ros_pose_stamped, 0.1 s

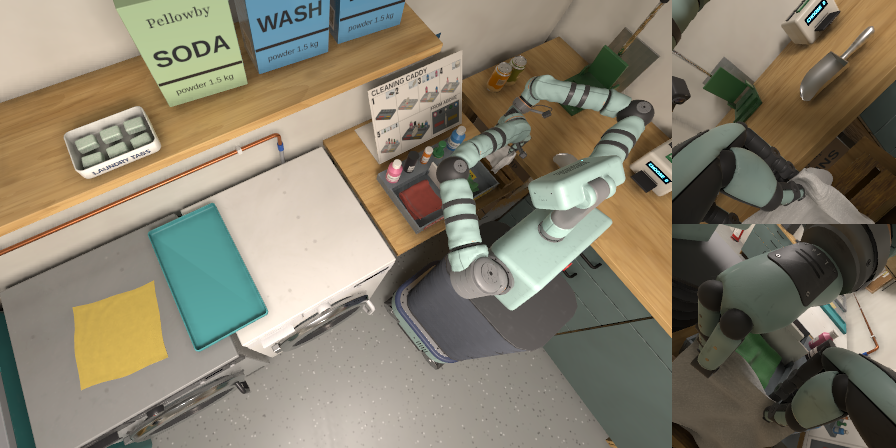R 400 -304 158, 0 2 -100, 9 100 2, 0, tips 13 30 105, 17 42 106, 3 39 106. L 320 -308 158, 0 -2 -100, 9 100 -2, 0, tips 12 -28 105, 18 -40 105, 3 -41 106. Base. Camera 134 704 1234, 28 -27 -92, -60 -80 4
right_pose: {position: {x: 0.3996, y: -0.3043, z: 0.1578}, orientation: {x: -0.043, y: -0.999, z: -0.008, w: 0.001}}
right_gripper: {position: 0.0000}
right_thumb: {thumb_x: 0.0127, thumb_y: 0.0296, thumb_z: 0.1054}
right_index: {index_x: 0.0169, index_y: 0.0424, index_z: 0.1055}
right_middle: {middle_x: 0.0031, middle_y: 0.0390, middle_z: 0.1062}
left_pose: {position: {x: 0.3201, y: -0.3079, z: 0.1579}, orientation: {x: -0.045, y: -0.999, z: 0.011, w: 0.001}}
left_gripper: {position: 0.0000}
left_thumb: {thumb_x: 0.0119, thumb_y: -0.0280, thumb_z: 0.1051}
left_index: {index_x: 0.0177, index_y: -0.0396, index_z: 0.1046}
left_middle: {middle_x: 0.0033, middle_y: -0.0405, middle_z: 0.1061}
base: {forward: 0.0000, left: 0.0000, turn_left: 0.000}

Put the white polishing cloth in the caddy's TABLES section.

right_pose: {position: {x: 0.4003, y: -0.2992, z: 0.1510}, orientation: {x: -0.043, y: -0.999, z: -0.008, w: 0.001}}
right_thumb: {thumb_x: 0.0139, thumb_y: 0.0433, thumb_z: 0.1013}
right_index: {index_x: 0.0164, index_y: 0.0323, index_z: 0.1012}
right_middle: {middle_x: 0.0037, middle_y: 0.0345, middle_z: 0.1038}
left_pose: {position: {x: 0.3211, y: -0.3015, z: 0.1502}, orientation: {x: -0.045, y: -0.999, z: 0.012, w: 0.001}}
left_thumb: {thumb_x: 0.0139, thumb_y: -0.0413, thumb_z: 0.1010}
left_index: {index_x: 0.0170, index_y: -0.0343, index_z: 0.1019}
left_middle: {middle_x: 0.0037, middle_y: -0.0352, middle_z: 0.1035}
base: {forward: 0.0000, left: 0.0001, turn_left: 0.000}
